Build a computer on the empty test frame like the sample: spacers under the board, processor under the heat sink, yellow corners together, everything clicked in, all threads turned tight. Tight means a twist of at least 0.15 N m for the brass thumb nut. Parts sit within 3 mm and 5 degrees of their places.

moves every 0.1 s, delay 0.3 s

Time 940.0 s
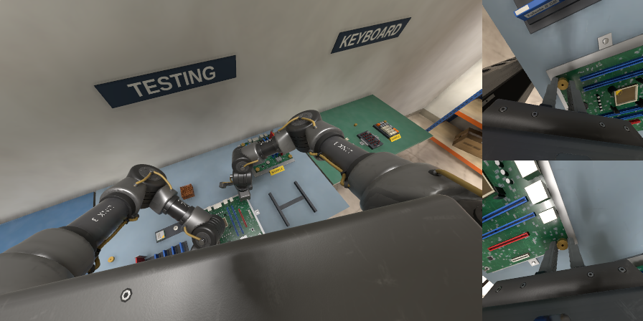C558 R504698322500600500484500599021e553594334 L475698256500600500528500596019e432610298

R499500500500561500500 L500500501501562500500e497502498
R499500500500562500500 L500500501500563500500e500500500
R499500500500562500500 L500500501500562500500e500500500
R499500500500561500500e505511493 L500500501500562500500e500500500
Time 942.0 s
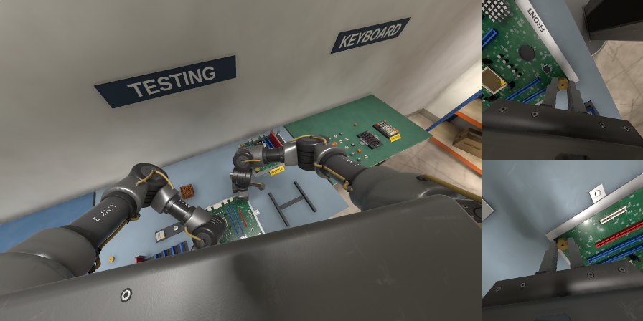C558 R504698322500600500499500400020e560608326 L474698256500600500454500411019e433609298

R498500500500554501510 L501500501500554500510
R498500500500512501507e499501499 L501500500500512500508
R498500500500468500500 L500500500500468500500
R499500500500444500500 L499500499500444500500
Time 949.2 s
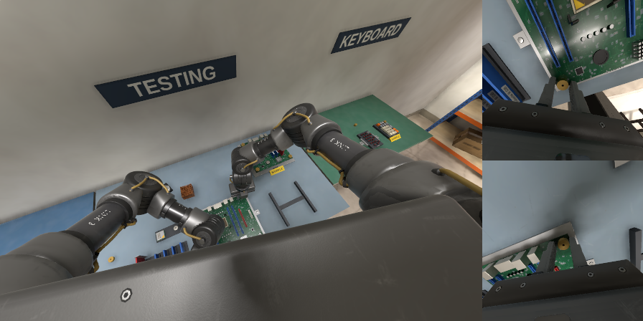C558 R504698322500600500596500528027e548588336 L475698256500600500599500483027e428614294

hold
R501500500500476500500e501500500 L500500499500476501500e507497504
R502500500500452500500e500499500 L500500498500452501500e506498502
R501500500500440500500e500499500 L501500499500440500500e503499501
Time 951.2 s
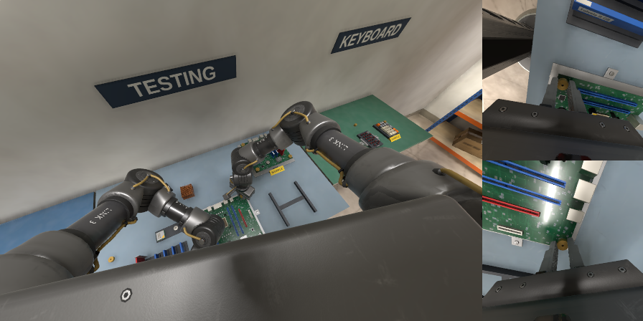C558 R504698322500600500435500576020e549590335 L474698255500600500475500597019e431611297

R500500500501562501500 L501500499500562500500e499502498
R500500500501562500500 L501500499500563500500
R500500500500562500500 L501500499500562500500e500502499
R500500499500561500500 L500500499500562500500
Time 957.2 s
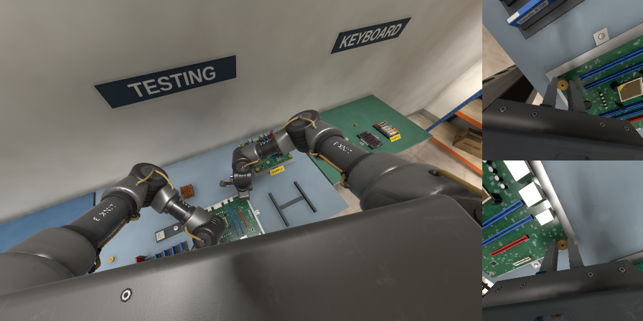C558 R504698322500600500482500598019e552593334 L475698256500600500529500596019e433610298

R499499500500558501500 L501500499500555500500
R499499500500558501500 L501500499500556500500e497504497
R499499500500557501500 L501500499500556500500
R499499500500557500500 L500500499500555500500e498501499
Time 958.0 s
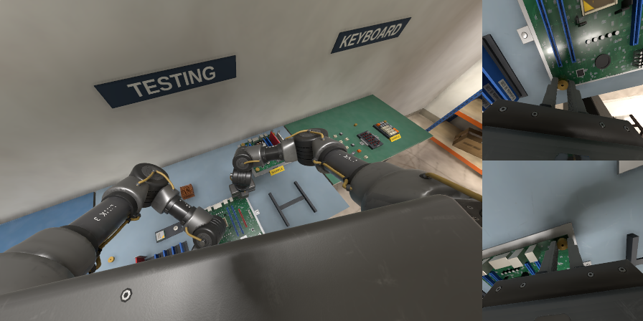C558 R504699322500600500599500513019e559607327 L474698256500600500596500472019e432611297

R500500500500481500500e500500501 L500500500500482500500e502499502
hold
hold
hold
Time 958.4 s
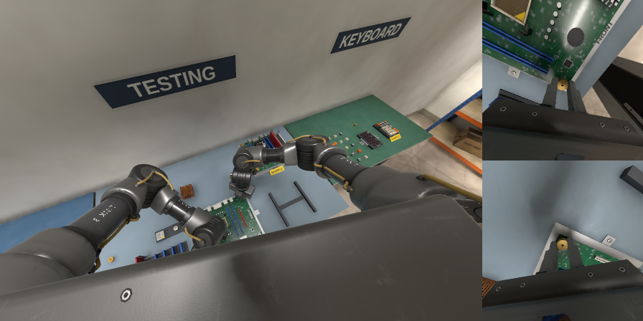C558 R504698322500600499583500444019e560608326 L475698256500600501555500416019e433610298

hold
R500500500500516500500e499497501 L500500500500512500500
R500500500501532500500 L500500500500525500500e495503497
R500500500501540500500e501500500 L500500500500532500500
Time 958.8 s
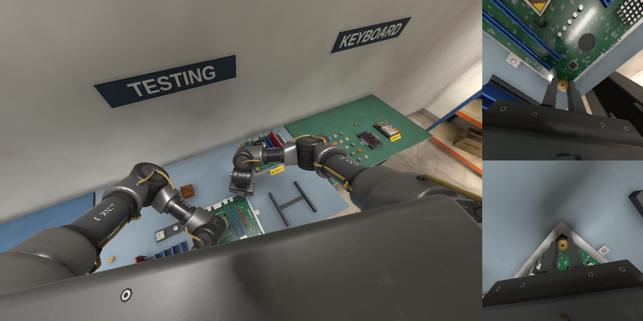C558 R504698322500600499598500479019e560608326 L475698256500600500581500441019e433610298

R500500500501538500500e500498502 L500500500500531500500
R500500500500525500500 L500500500500521500500
R500500500500511500500
hold
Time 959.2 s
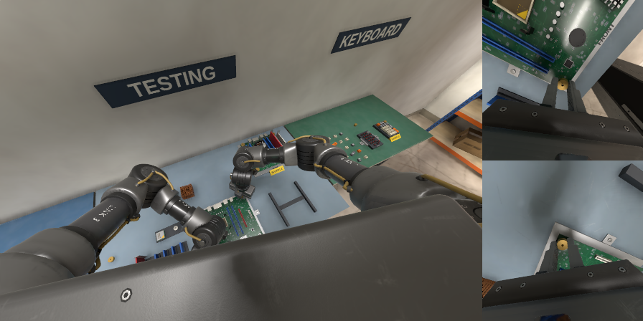C558 R504698322500600500584500446019e560608326 L475698256500600500562500422019e433610298

hold
R500499500500520500500e501500500
R500499500500539501500e502500500
R500499500500548501500
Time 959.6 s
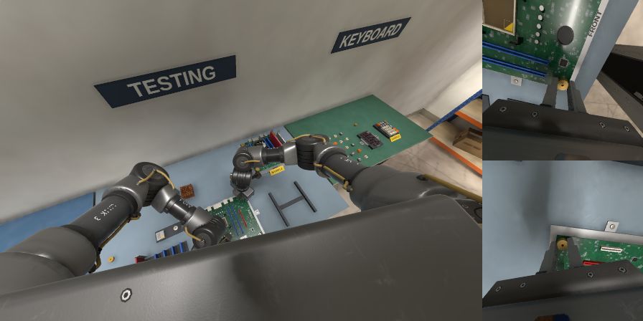C558 R504698322500600500570500429019e560608326 L475698256500600500548500412019e433609298

R500499500500547500500e501501499
R500500500500484500500e498497502 L500500500500500500500
hold
hold
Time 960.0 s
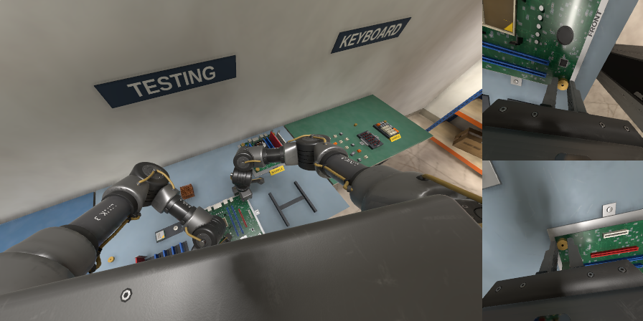C558 R504698322500600500534500406019e561609326 L475698256500600500547500412019e434609298

hold
hold
R500500500500512500500
R500500500500525500500e499499501
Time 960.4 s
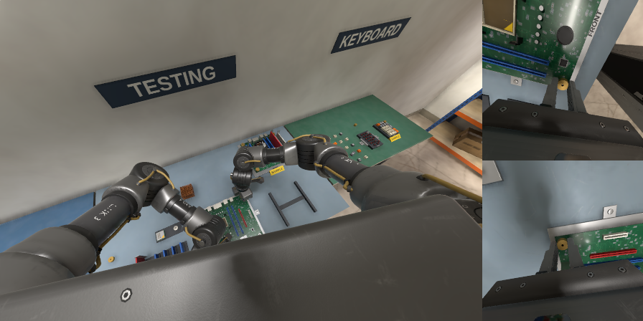C558 R504698322500600500546500411019e561608326 L475698256500600500547500412019e433609298

R500500500500532500500
R500500500500531500500
R500499500500521500500
hold
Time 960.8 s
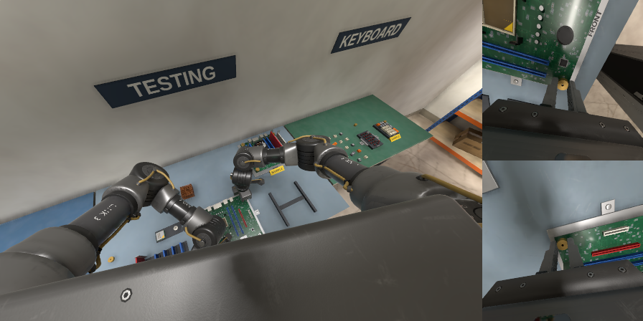C558 R504698322500600500532500405019e561608326 L475698256500600500548500412019e433609298

hold
hold
hold
hold
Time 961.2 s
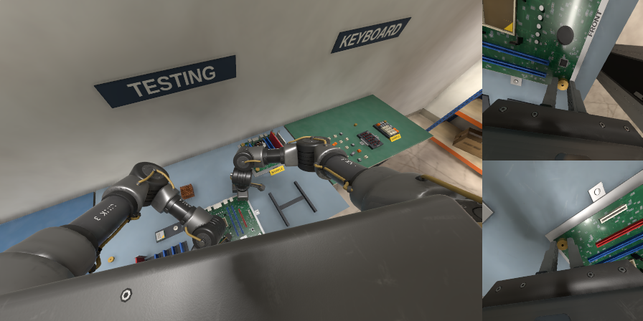C558 R504698322500600500505500400019e561609325 L475698256500600500548500412019e433609298

hold
hold
R500498500500501500510 L500500500500500500510
R500498500500501500509 L500500500500500500509
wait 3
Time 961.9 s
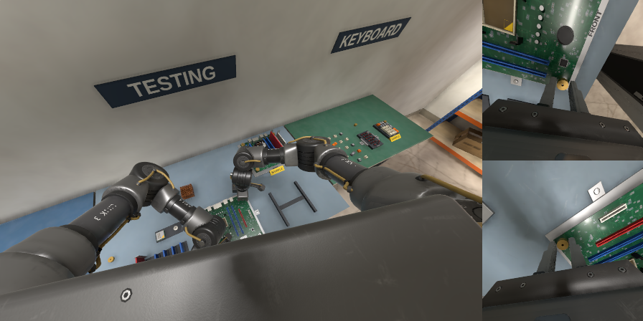C558 R504698322500600500504500400029e561609325 L475698256500600500548500412029e433609298

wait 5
R500501499
hold
hold
hold
R500496501e498493505 L500495500
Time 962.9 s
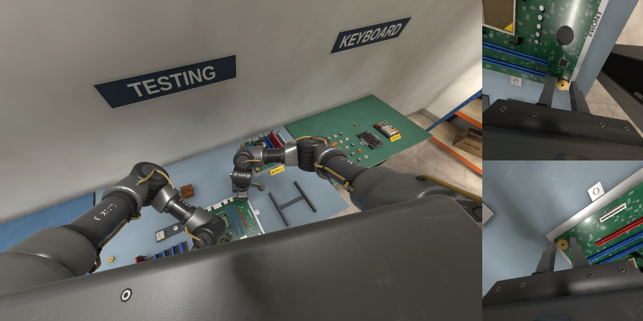C558 R504698322500600500504500400028e561609325 L475698256500600500548500412028e433609298

R500491501500499500500e497488509 L500490500
R500483501e497483512 L500487500
R501479500e497480513 L500488499
R500481500e497481512 L500492499
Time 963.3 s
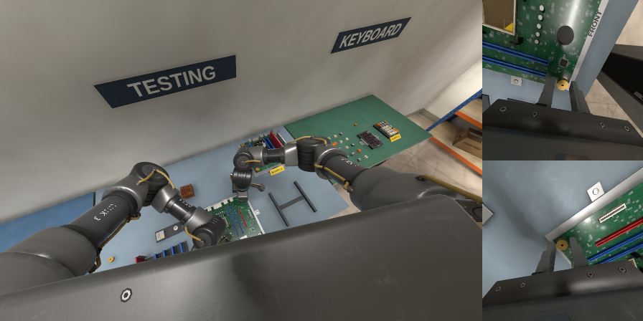C558 R504698322500600500504500400028e561608326 L475698256500600500548500412028e434609299

R500486500e497486508
Re498493504
R500497500
hold
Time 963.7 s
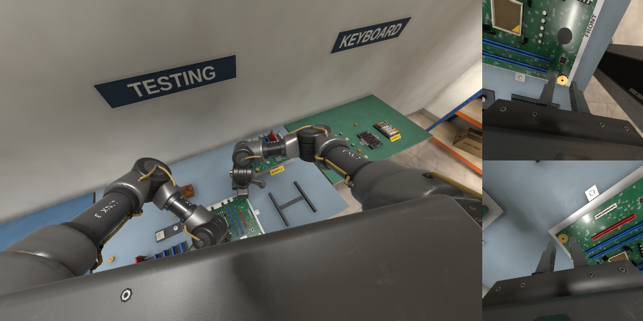C558 R504690322500600500504500400028e560600331 L475693256500600500548500412028e436607301

L500500500
B500500501
B497500508
B493500521
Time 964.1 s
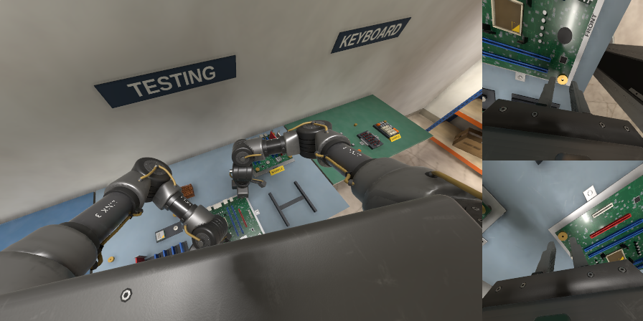C558 R504688322500600500504500400028e560599332 L475693255500600500548500412028e436607300

B488500538
B484499552
R498499498 B480499564
B477499570
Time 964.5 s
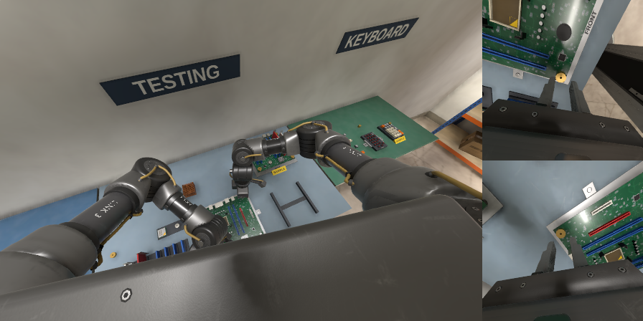C558 R504689322500600500505500400028e561599331 L474693255500600500548500412028e436607301

B476498574
B476498575
B477498573
B479499563
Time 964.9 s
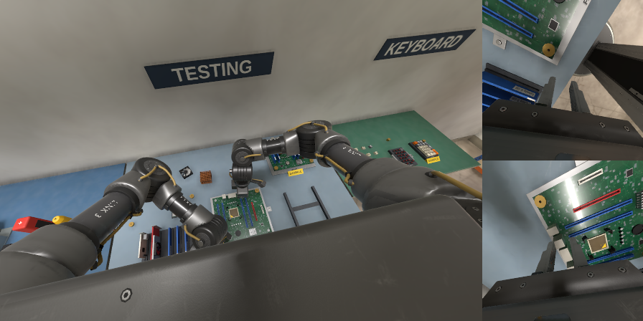C558 R504689322500600500504500400028e560599332 L475693256500600500548500412028e436607300

L500500500 B482499555
B486499541
B491500528
hold
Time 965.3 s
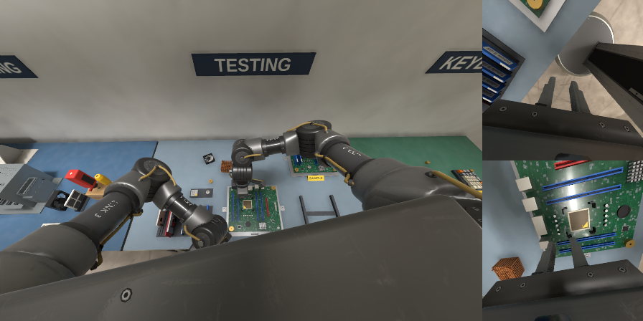C558 R504688322500600500505500400028e562599332 L475693256500600500548500412028e438607303

R502501501 L501500502 B497500494
B493500477
R502500500 B487500461
R502498498500500500500 B482501446
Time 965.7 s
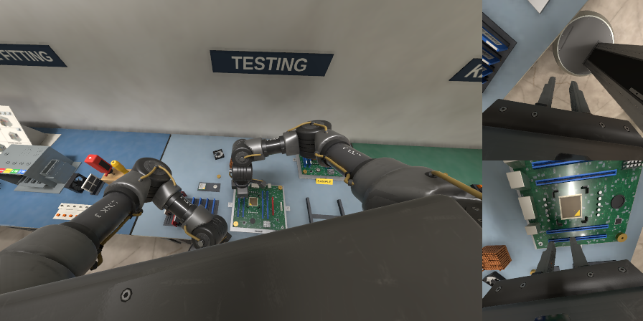C558 R504688323500600500505500400028e559599333 L475693256500600500548500412028e436607301

R502498497 L502499497 B478501436
R502499498 B476501429
L500500500500501500500 B474501425
B475502424
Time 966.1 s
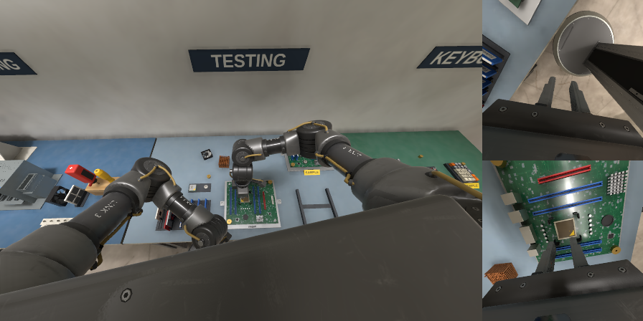C558 R504689322500600500504500400028e557599334 L475693256500600500548500412028e434607300

B476501428
B479501438
B482501450
B487501461
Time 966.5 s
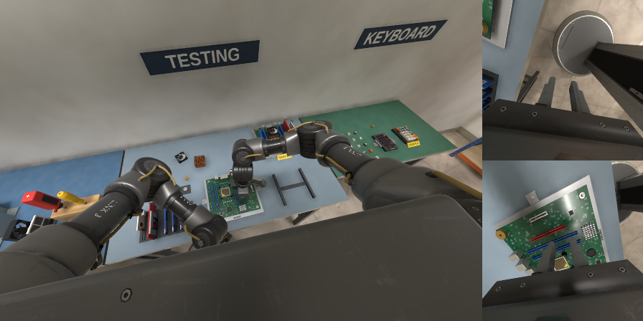C558 R504689322500600500505500400028e556599334 L475693256500600500547500412028e433607300

R498501501 B493500478
hold
R498501501 L499500501500499500500
R498500501
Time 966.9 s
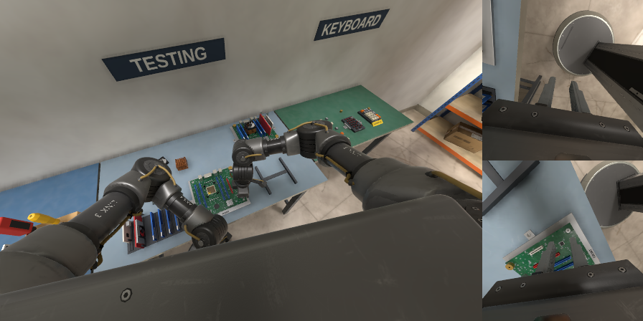C558 R504688323500600500505500400028e558599333 L474693256500600500547500412028e434607301

L500500499
hold
hold
hold
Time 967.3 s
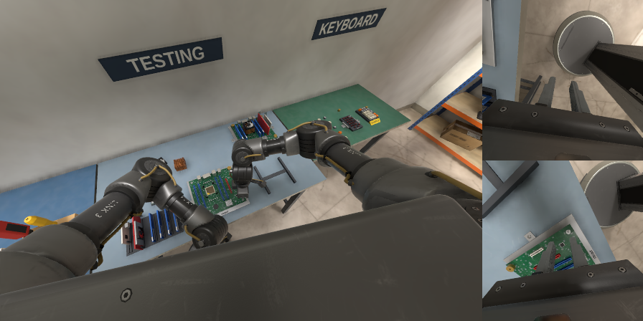C558 R504689322500600500504500400028e560599331 L475693255500600500548500412028e437607300

hold
R503495502e502492505 L496499501500499500510
R509489503500499500500e505482510 L491497503500498500500
R517480506500498500500e512469516 L482494505500496500500
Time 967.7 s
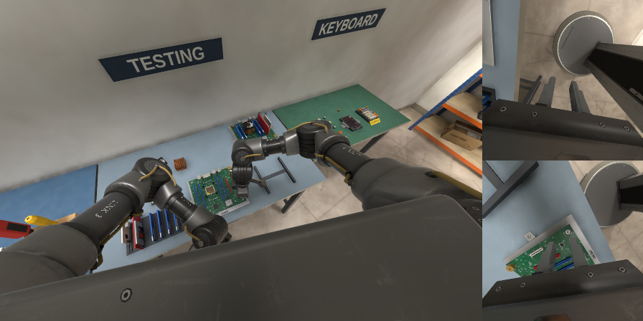C558 R504689322500600500505500400028e559599332 L475693256500600500548500412028e436607300

R524473508500497500500e518460518 L474492508500495500500
R533467512500495500500e527457517 L464490512500493500500
R541465515500494500500e539461512 L456490515500491500500
R549464518499493500500e551465506 L448490516500489500500e418486483
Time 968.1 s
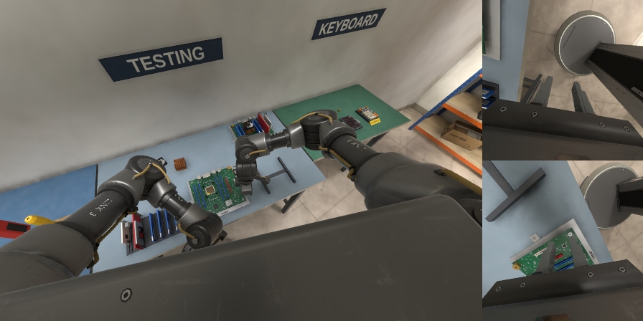C558 R510681325500600500507500400028e564588338 L468691258500600500552500415038e428604302

R554464519499493500500e558466500 L443490517500488500500e406484469
R557464520500493500500e560466494 L440490518500487500500e405482456
R557465519500492499500e558464490 L440490519500487500500e416475452
R555464519500492499500e552458487 L439490518500487500500e427469451
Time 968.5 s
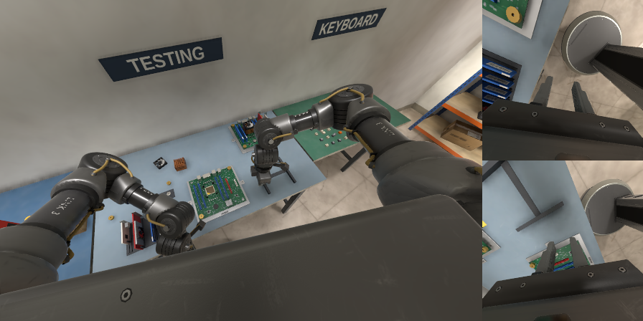C558 R529667332500600500516500401028e584572340 L447687264500600500564500423038e397597295

R552464519500493500500e547460484 L440490519500487500500e438465452
R544466516500494500500e541468482 L440490519500488500500e449465453
R537468513499495499500 L440490520500487500500e459467455
R527475510499497499500 L440492519501487500500e468470458
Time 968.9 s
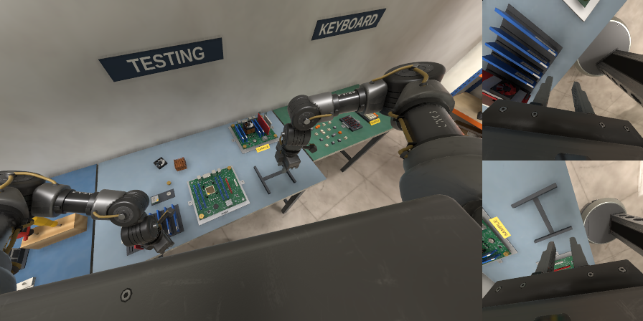C558 R549653339500600500526500403028e601560337 L426683271500600500576500434038e373589281

R519484508500498500500 L439495519501487500500e476476462
R510496504 L439498519500488500500
R505503502 L440500519500488500500
L441503519500487500500
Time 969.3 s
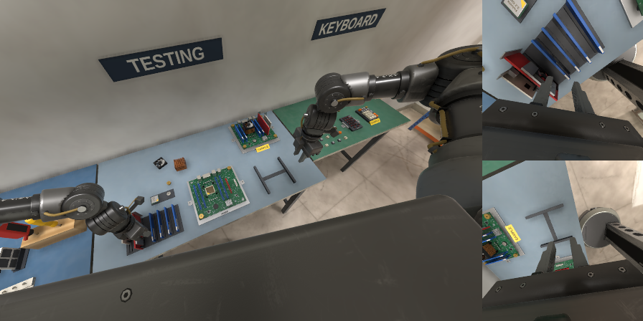C558 R563642344500600500532500405028e616549330 L401680279500600500586500449038e355575263

L440506520500487501500
L442510519500488501500
L444514518500488500500
L450519515500489500500
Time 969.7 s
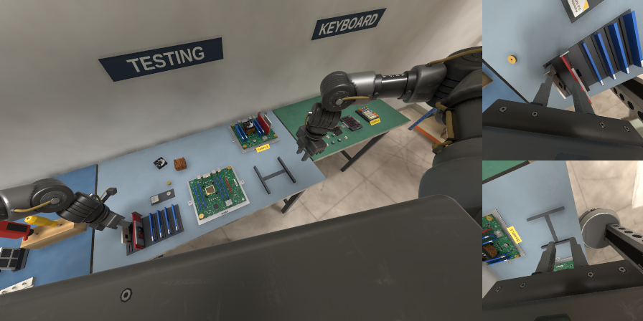C558 R565642345500600500533500405028e618549328 L376680287501600500594499466038e349569251

L457524513500491501500
L467527511501493501500
L475529509501495501500
L485526505500497501500
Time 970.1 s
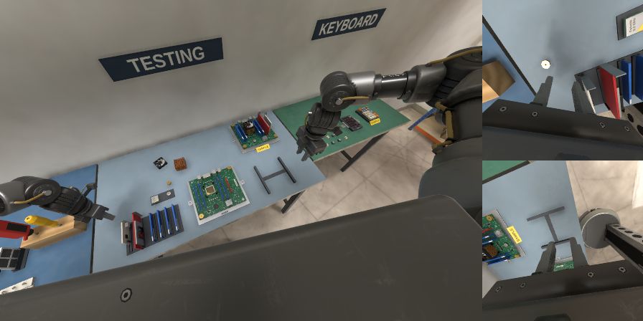C558 R565642345500600500533500405028e618549328 L354687294501600500598499482038e349571251

L493520502
L498512500500499500500
L500506500
hold
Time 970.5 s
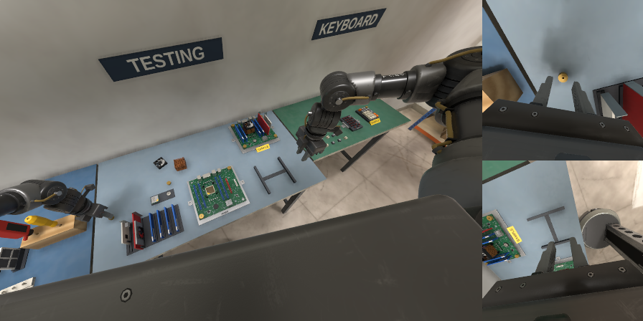C558 R565642345500600500533500405028e618549328 L345698297500600500599500488038e354580258

hold
hold
L501504500500500501500
L503508499
L503510499
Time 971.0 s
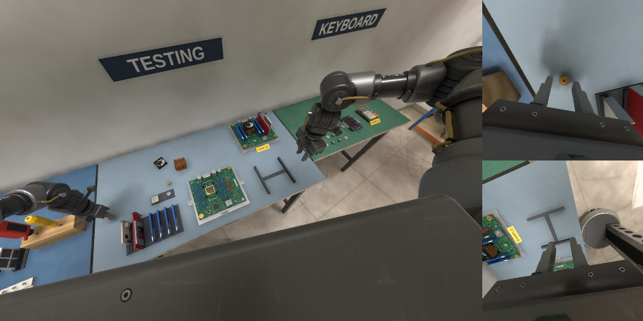C558 R565642345500600500533500405028e618549328 L344700297500600500599500488038e355582259

L501509500
hold
L500502500
hold
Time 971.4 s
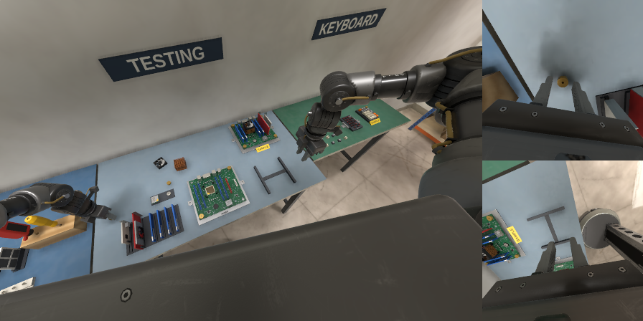C558 R565642345500600500533500405028e618549328 L345703297500600500599500488038e356584260

L500500500501500500462
hold
L500500499500500500500
hold
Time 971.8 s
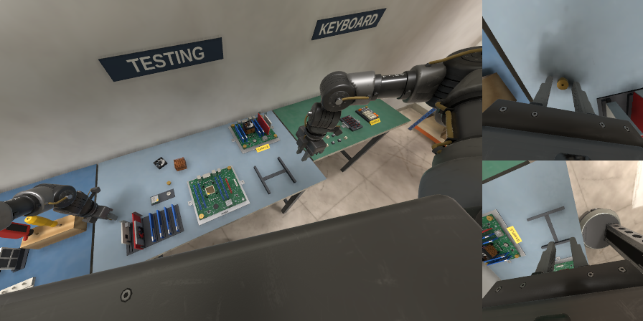C558 R565642345500600500533500405028e618549328 L345704297500600500599500488038e357585260

hold
L500500500
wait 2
L502494500e497493501
L504487501500499500500
L511477502500496500500
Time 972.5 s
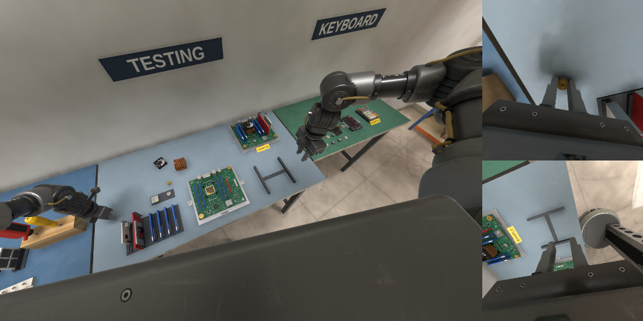C558 R565642345500600500533500405028e618549328 L345704297500600500599500488020e357585260

L519471503500493499500
L530467504500489499500
L539467505499486500500
L549468507499482500500
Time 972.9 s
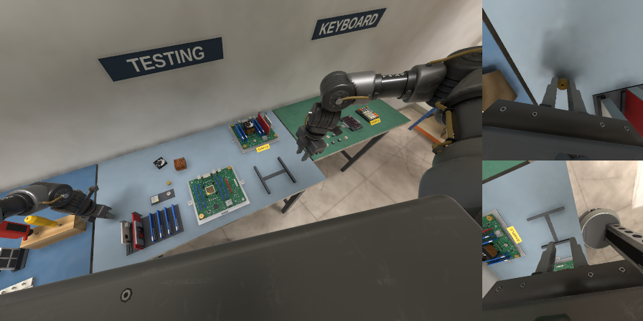C558 R565641345500600500533500405028e618549328 L347699297500600500600500491020e355581259

L556470508500479500500
L561476508500477500500e505496514
L563483509500477499500e511501524
L564493509499476499500
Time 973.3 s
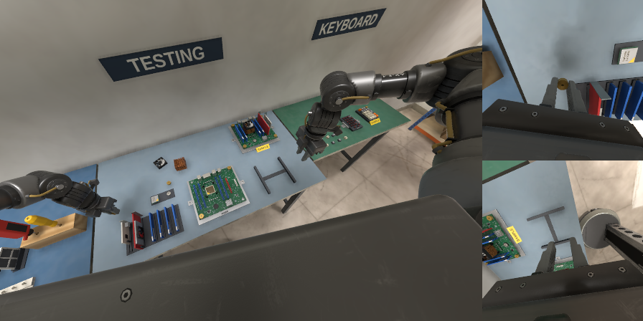C558 R565641345500600500533500405028e618549328 L362686300500600500599500510020e352574256

L564501508499476500500
L563506508500476500500
R500500500 L564507509500476500500
L564507508500476500500
